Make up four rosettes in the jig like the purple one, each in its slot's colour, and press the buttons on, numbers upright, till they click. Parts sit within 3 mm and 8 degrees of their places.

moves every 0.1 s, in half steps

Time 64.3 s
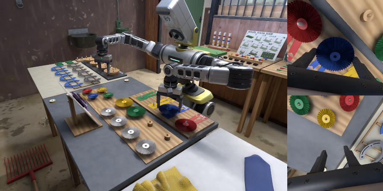C527 R432610542500600500403500522048e466560605 L533626448500600500408500540102e587562402

L500530500e494508499
L500528500e496504499
L500524500
L500516500
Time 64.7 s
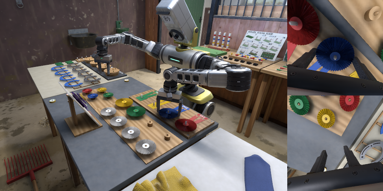C527 R432610542500600500403500522048e466560605 L533631448500600500408500540102e586564401

L500508500500500500508
L500504500
hold
hold
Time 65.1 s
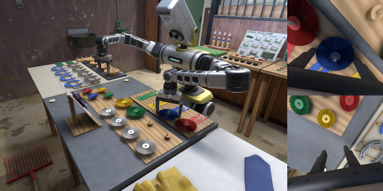C527 R432610542500600500403500522048e466560605 L533633448500600500408500539110e586564401

hold
L500486500
L498470500
L493452503
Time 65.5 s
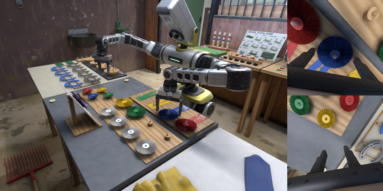C527 R432610542500600500403500522048e466560605 L533630448500600500408500540110e587563401

L482442509
L449450523
L418466536
L396484546e388476534
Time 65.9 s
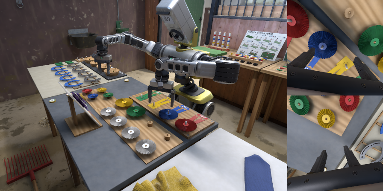C527 R432610542500600500403500522048e466560605 L520619454500600500408501540110e576558404

L387496550e384484546
L384500554e386496554
L382502553e395504560
L383502551e402506569
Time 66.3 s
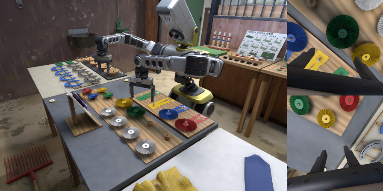C527 R432610542500600500403500522048e466560605 L498619464501600500408501539110e551556416

L385504550
L394508545
L410514538
L441518524
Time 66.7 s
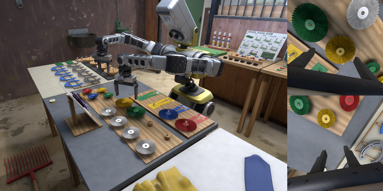C527 R432610542500600500403500522048e466560605 L474621475501600500408501540110e534559432

L468520510
L487514502
hold
hold
hold
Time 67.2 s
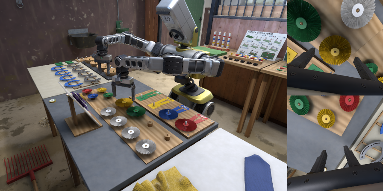C527 R432610542500600500403500522048e466560605 L471623476500600500408500540110e531561436

hold
L500514500
L500526500
L500532500
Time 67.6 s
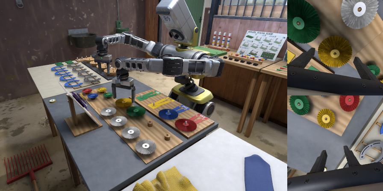C527 R432610542500600500403500522048e466560605 L471627475500600500408500539110e531563435

L500530500
L500520500
L500510500
L500504500
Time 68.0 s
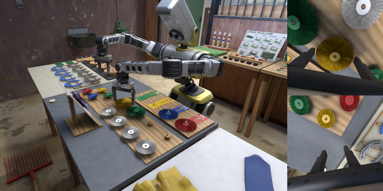C527 R432610542500600500403500522048e466560605 L471631475500600500408500539110e530565435

hold
L500500500500500500491
hold
hold
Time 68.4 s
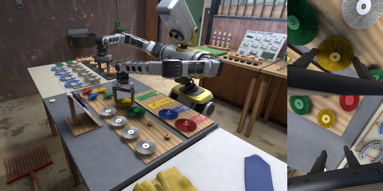C527 R432610542500600500403500522048e466560605 L471631475500600500408500539102e530565435

hold
L500498500
L500488500
L502476500
L504464501
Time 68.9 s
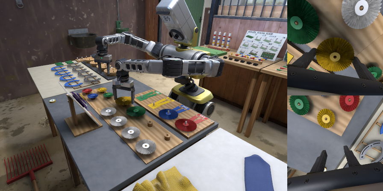C527 R432610542500600500403500522048e466560605 L472627476500600500408500540102e531564435

L510456500
L535458496
L562470495
L589484492
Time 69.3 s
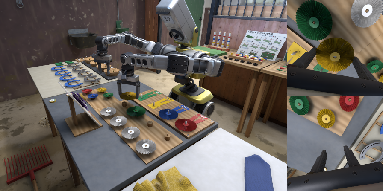C527 R432610542500600500403500522048e466560605 L481620475500600500408500540102e535559430

L605494491e560476442
L614500491e566478443
L613504493
L599510492
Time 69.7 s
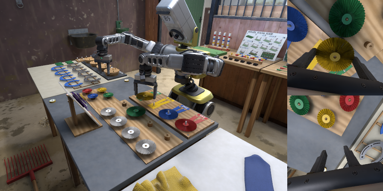C527 R432610542500600500403500522048e466560605 L505620473499600500408500540102e548554419

L581514493
L554518496
L529518499
L510512500
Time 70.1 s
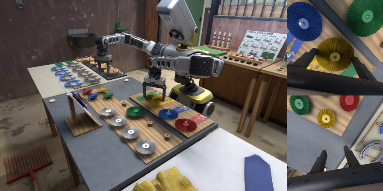C527 R432610542500600500403500522048e466560605 L515623472500600500408500539102e555555414

hold
hold
hold
L500512500
L500524498
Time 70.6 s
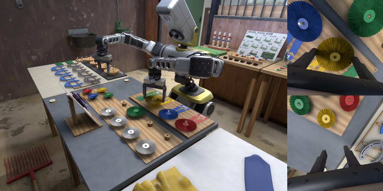C527 R432610542500600500403500522048e466560605 L515624472500600500408500539102e555556413

L500530498
L498530498
L498528500
L500526500
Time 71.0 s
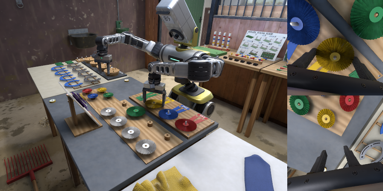C527 R432610542500600500403500522048e466560605 L515631471500600500408500539102e554560413

L500518500
L500510500500500500507
hold
hold
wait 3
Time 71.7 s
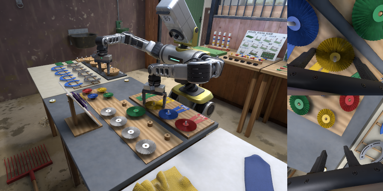C527 R432610542500600500403500522048e466560605 L515633471500600500408500539109e553561413

L500488500
L500474500
L498456498e510472502
L491444492e514466501
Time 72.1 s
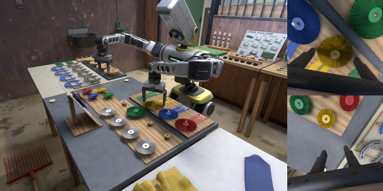C527 R432610542500600500403500522048e466560605 L515628471500600500408500539109e554558413

L470448476
L447462458
L428480440500498500500
L419496432
